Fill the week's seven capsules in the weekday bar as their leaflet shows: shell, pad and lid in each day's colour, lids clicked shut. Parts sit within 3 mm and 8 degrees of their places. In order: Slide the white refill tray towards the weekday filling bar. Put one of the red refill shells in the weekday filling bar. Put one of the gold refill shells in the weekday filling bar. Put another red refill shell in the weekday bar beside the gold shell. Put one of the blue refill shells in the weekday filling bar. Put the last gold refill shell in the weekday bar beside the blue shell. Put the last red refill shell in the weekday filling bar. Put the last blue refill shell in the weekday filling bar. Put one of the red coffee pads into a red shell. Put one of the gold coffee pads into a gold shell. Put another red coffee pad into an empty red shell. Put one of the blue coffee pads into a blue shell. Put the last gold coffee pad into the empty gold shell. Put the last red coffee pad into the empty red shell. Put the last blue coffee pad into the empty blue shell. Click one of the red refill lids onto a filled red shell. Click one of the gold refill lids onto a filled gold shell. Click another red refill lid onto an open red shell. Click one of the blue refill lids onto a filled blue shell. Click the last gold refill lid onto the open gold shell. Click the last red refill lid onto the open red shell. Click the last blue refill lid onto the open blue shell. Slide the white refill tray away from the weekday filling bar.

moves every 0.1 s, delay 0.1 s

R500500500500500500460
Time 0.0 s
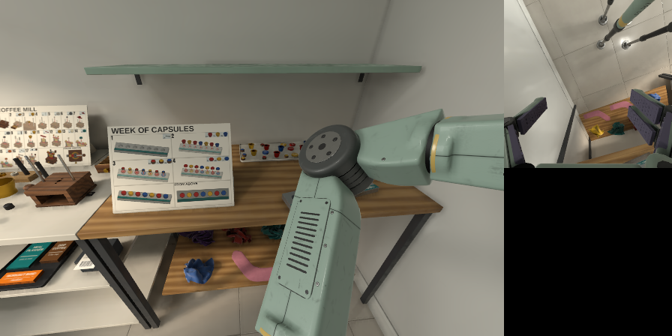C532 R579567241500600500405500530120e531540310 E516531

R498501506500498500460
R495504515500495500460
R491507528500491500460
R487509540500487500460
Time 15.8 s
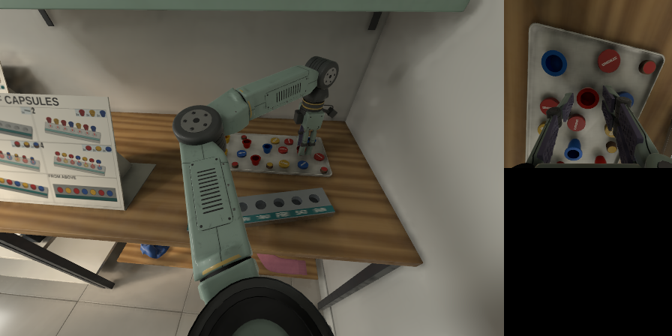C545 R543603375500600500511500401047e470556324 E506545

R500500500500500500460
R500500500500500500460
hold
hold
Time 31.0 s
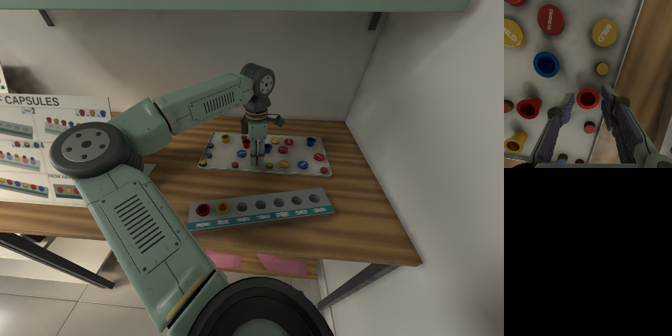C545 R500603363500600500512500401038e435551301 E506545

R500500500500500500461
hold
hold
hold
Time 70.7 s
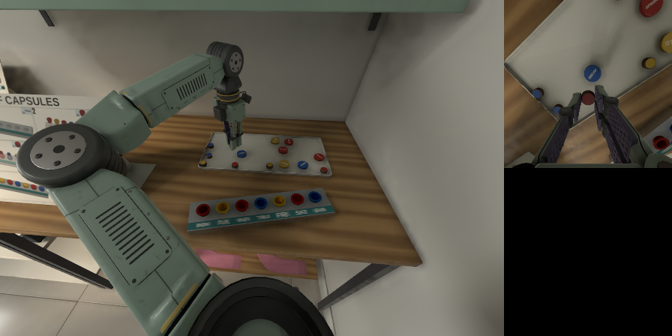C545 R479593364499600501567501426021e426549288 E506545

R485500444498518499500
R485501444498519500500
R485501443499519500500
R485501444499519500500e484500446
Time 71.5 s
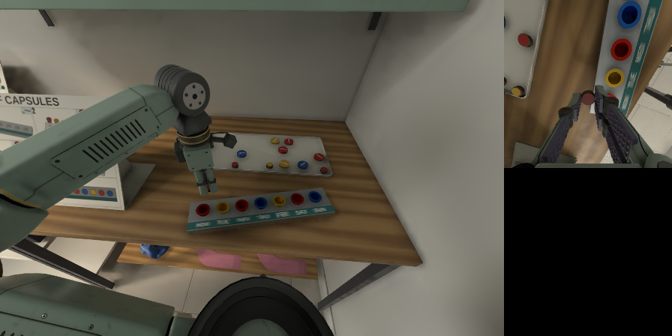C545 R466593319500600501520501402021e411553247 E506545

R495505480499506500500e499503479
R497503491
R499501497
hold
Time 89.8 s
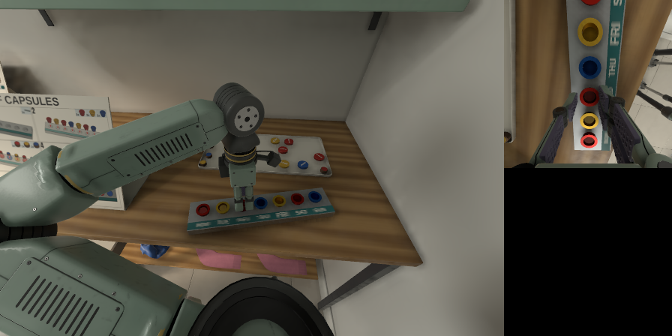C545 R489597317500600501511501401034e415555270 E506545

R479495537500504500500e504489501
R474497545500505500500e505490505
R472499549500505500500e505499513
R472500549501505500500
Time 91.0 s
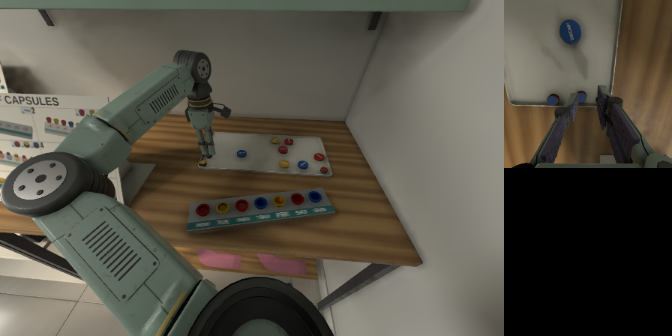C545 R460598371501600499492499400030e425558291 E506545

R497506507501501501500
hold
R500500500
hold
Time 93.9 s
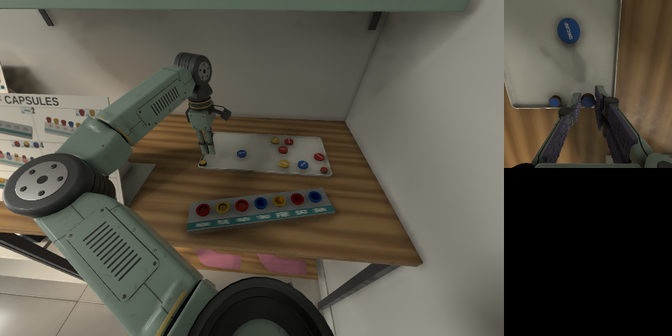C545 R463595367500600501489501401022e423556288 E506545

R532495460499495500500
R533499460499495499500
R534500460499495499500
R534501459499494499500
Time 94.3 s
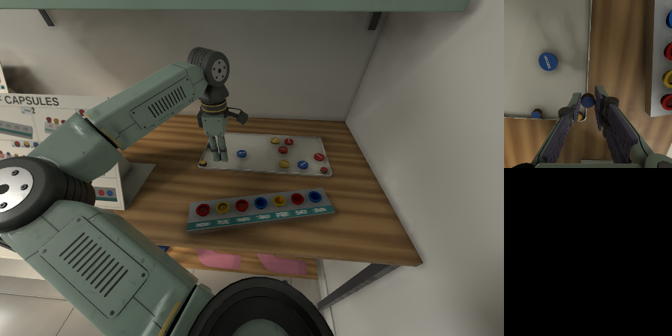C545 R476593350499600501496501400022e420553281 E506545

R535500458499494499500
R534500459499494499500
R535501459499494499500
R534501460499495499500
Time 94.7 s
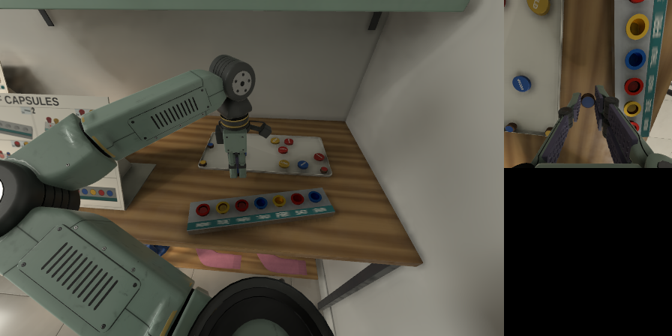C545 R490593333500600501504501400022e420549278 E506545

R530502464499495499500
R525503470499496499500
R518505479499497499500
R511505487
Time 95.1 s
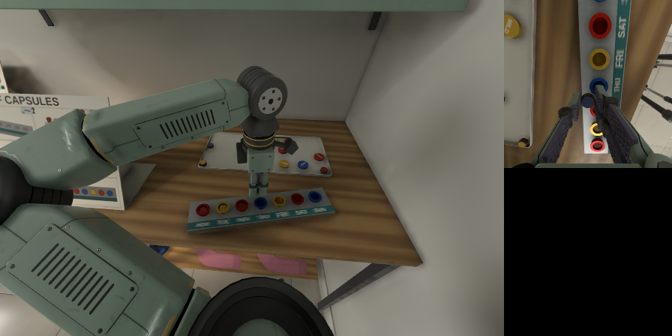C545 R502594318500600501511501401022e422545278 E506545

R505503494
hold
hold
hold
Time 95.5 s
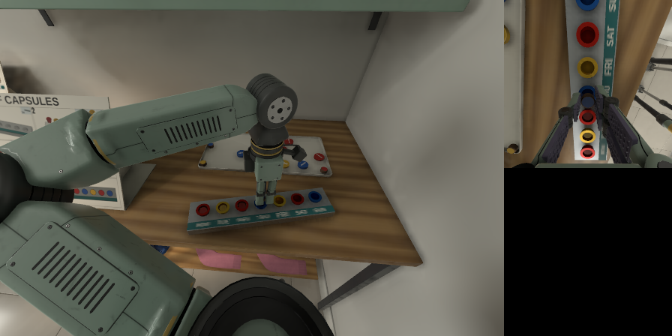C545 R504595316500600500512500401022e422545278 E506545

R500505501
R500510501
R500510501
R500508500
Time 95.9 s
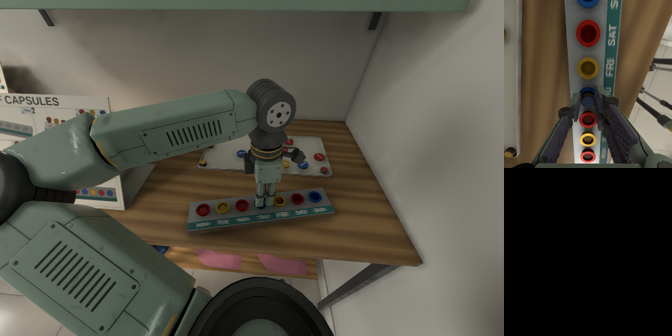C545 R504598316500600500512500401022e422546278 E506545

R500507500
R500506500
R500504500
R500502500500500500512
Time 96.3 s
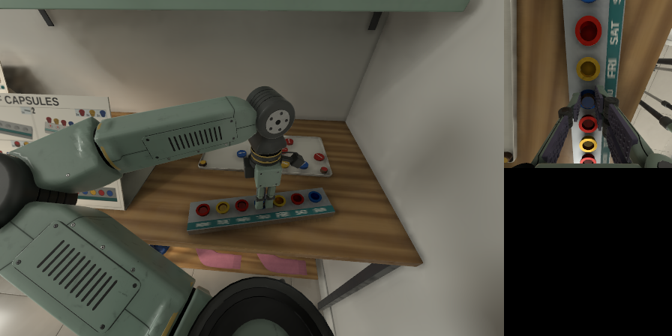C545 R504601316500600500512500401022e422547279 E506545

hold
hold
hold
hold
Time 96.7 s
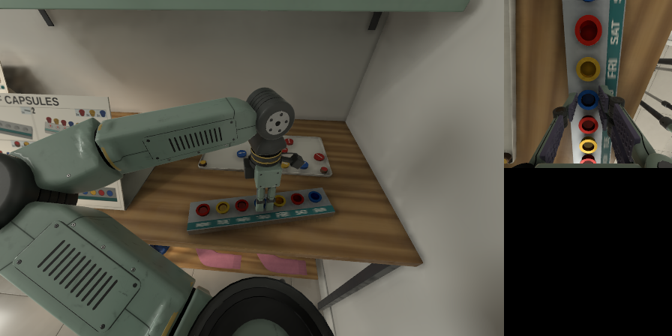C545 R504601316500600500512500401034e422547279 E506545

hold
R500493500500499500500
R498488502500497500500
R489487510500490500500
R480490518500482500500
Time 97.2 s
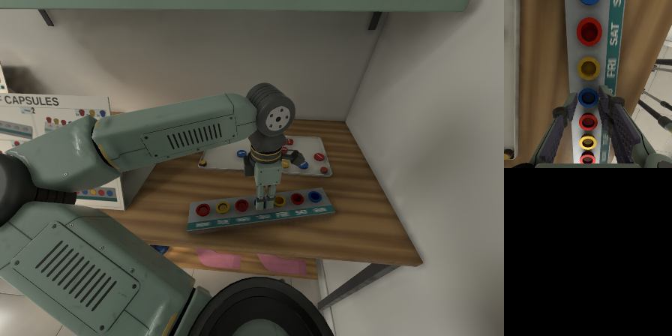C545 R503598317500600500515500401034e421545277 E506545

R474494523500476500500e494504491
R472498525500474500500e494510496
R471500526500473500500
R470500526500473501500
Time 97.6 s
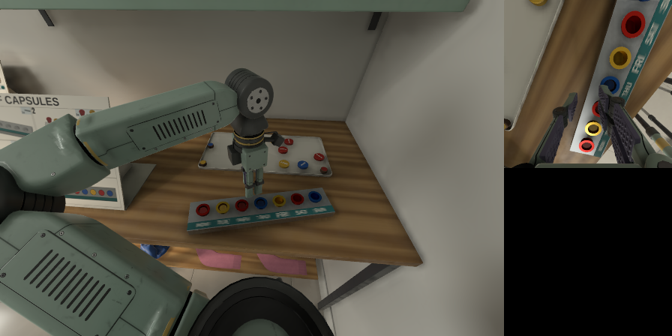C545 R492595327501600500548499412034e419547274 E506545

R470499526501473501500
R470500527501473501500
R470500527500472500500
R471500527500472500500e500503503
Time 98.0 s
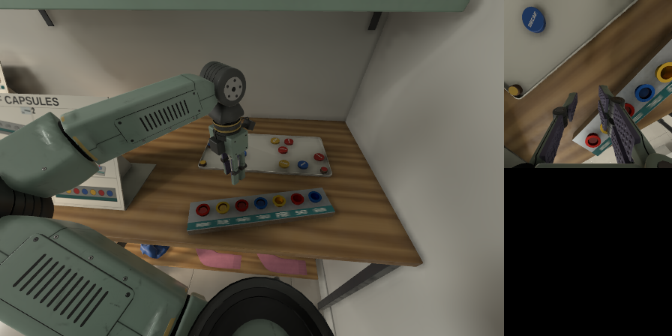C545 R479595339500600500579500438034e420544272 E506545

R471500526501473501500e498511507
R471500526501473501500e499508507
R470501527501473501500
R472502526500474500500
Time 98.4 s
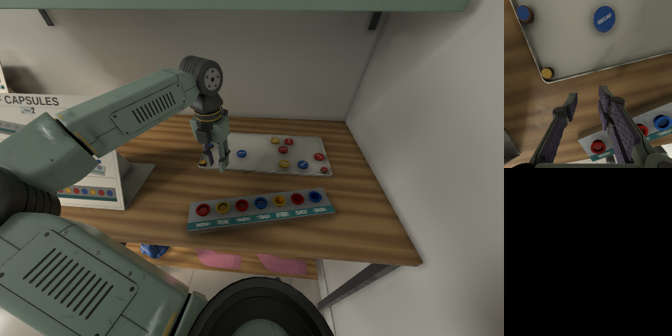C545 R467595350500600500597500474034e420547275 E506545

R472504526500474500500
R474507524501476501500
R481509518501482501500
R489509510501489501500
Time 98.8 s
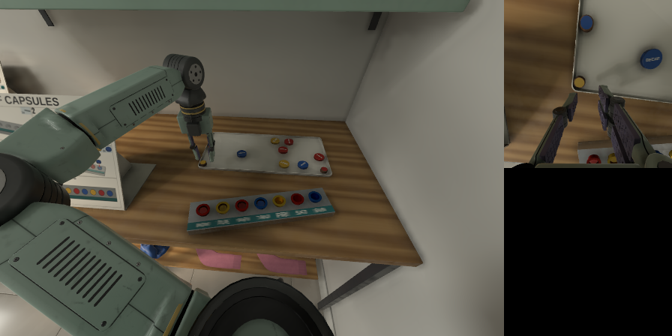C545 R456598360500600500599500510034e421547278 E506545

R495506504501495500500
hold
hold
hold
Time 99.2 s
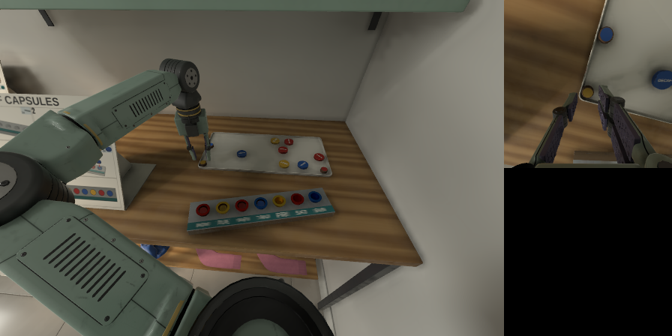C545 R454600362501600500598499517034e421548278 E506545

R500505500
R500510500
R501512500
R501510500
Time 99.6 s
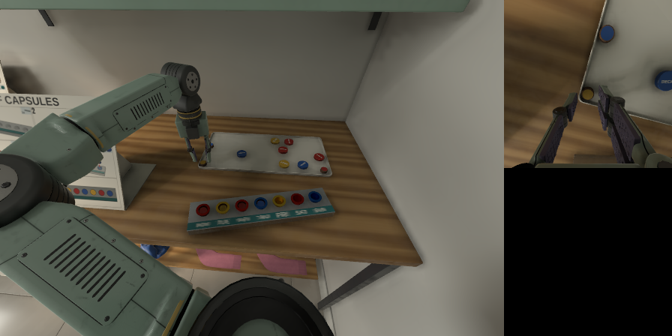C545 R454603362500600500598500517034e420549278 E506545

R500509500
R500506501
R502503501
R505501501
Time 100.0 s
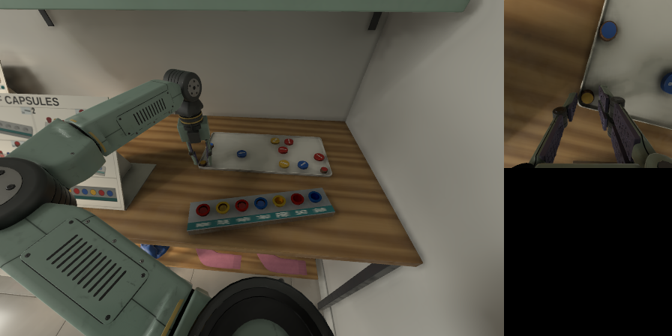C545 R454606362500600500599499517034e420550279 E506545

R509500501
R511500502
R513500503
R513500503
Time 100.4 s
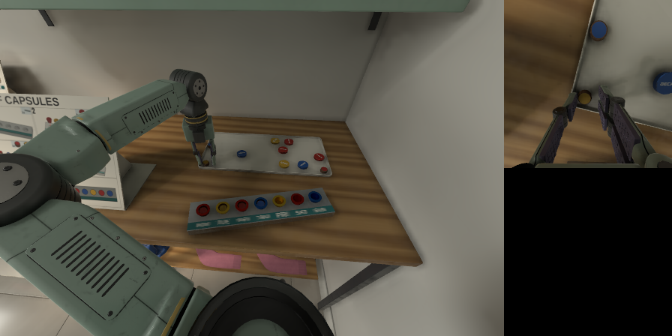C545 R459606363500600500599500517034e421550281 E506545

R512500502
R509500501
R503501500
R498501500
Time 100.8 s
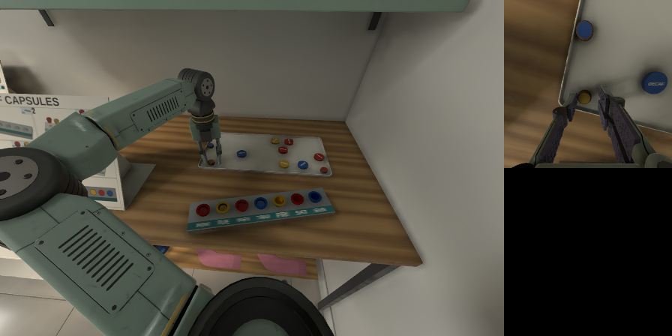C545 R462606364500600500599500517034e422550282 E506545

R497501500
R499502500
R500502500500500500466
hold
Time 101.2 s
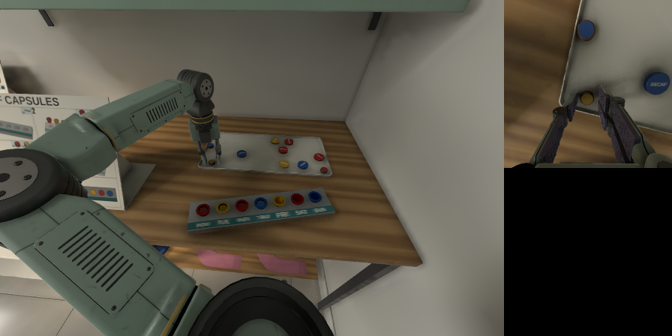C545 R462606364500600500599500517034e422550282 E506545

hold
hold
hold
hold
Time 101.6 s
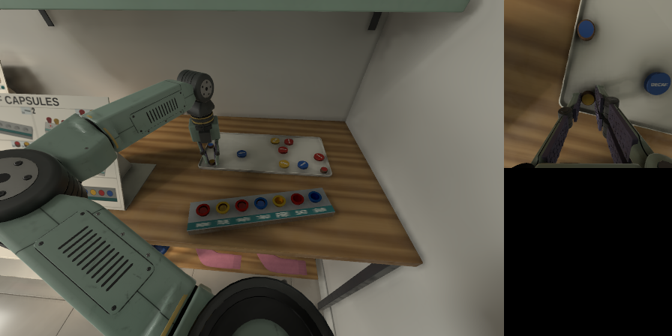C545 R462606364500600500599500517022e422550282 E506545

hold
hold
hold
hold
R500491499
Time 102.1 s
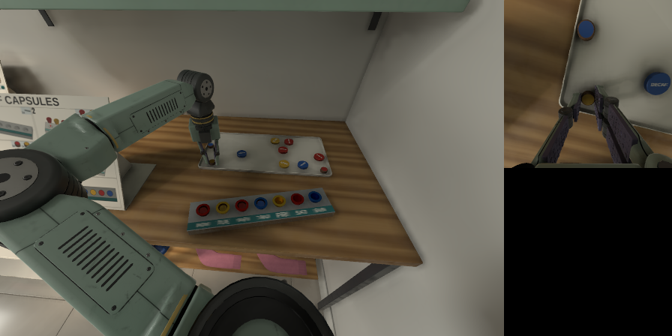C545 R462606364500600500599500517022e422550282 E506545

R502481498500502500500
R510472492500509500500
R519470484500516500500
R526477478500522501500
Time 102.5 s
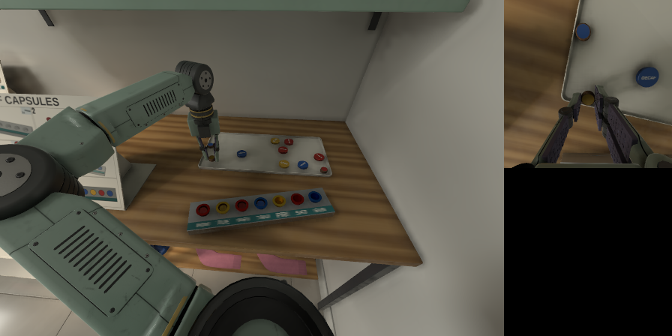C545 R464598361500600501600499509022e423546280 E506545

R530488474499526500500
R531497474499527500500
R532499474499527500500
R533500473499528500500
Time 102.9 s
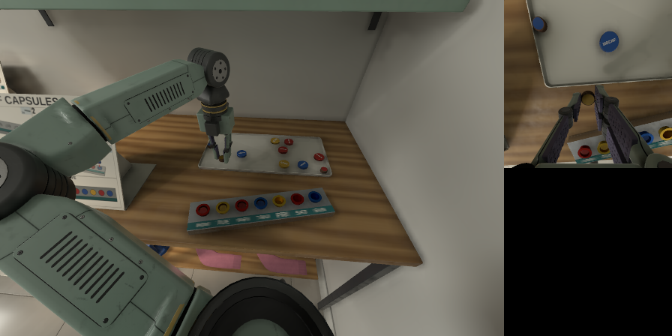C545 R477593350500600501596501472022e423545279 E506545

R533500473499528500500
R532501473499528499500
R532500474499527499500
R532500474499528500500
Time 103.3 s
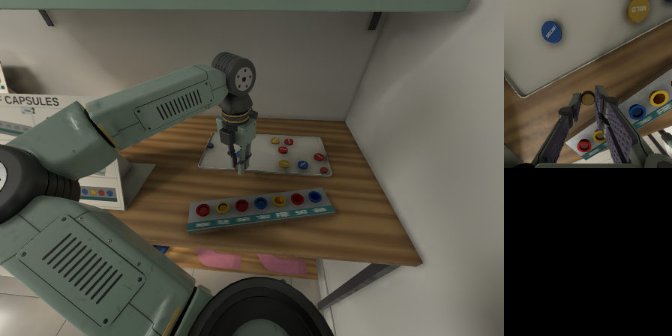C545 R490593339500600501577500436022e423547281 E506545

R532500474500527500500
R532501473500527499500
R532501473499527499500
R531502475499527500500
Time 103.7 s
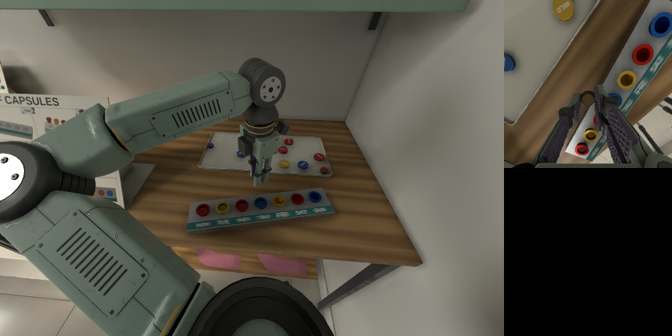C545 R504593327500600501545501411022e425548287 E506545

R529503477499525500500
R522504482500518500500
R514505489500512499500
R507503495
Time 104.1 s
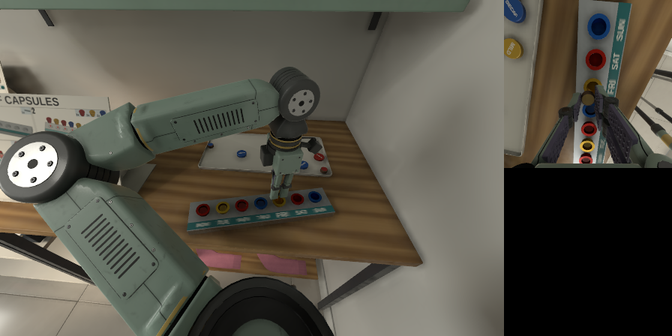C545 R514594318499600501515501401022e429550293 E506545

hold
R500500500
hold
R499501501
R500505501
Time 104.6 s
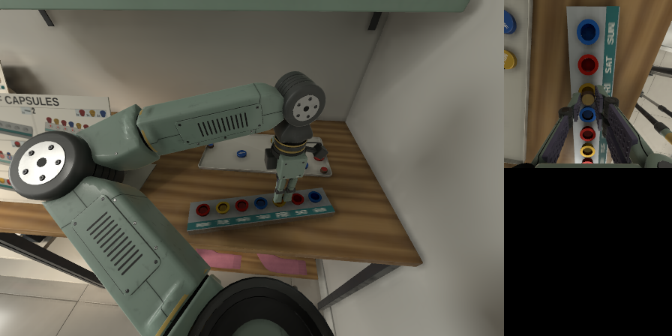C545 R515595317500600500512500401022e429550293 E506545

R500510500
R501511500
R500509500
R500507500
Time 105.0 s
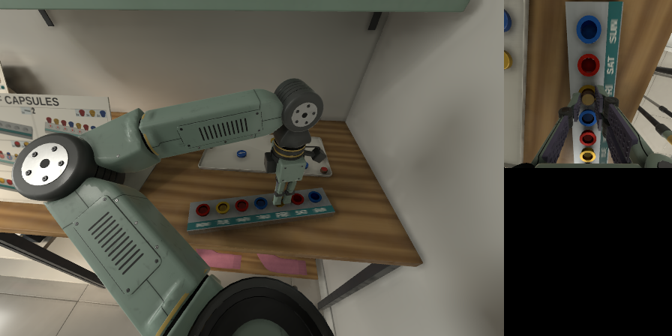C545 R515599318500600500512500401022e429552294 E506545

R500506500
R500504500
R500502500500500500512
hold
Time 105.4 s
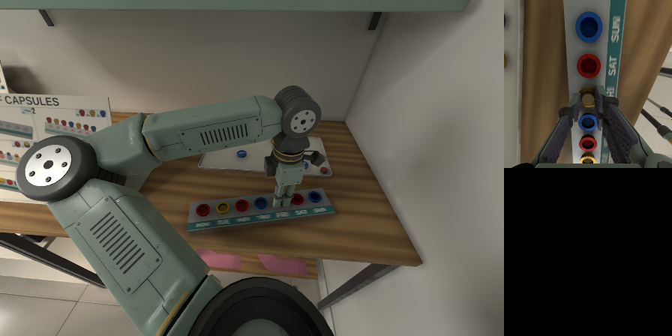C545 R515601318500600500512500401022e429553294 E506545

hold
hold
hold
hold
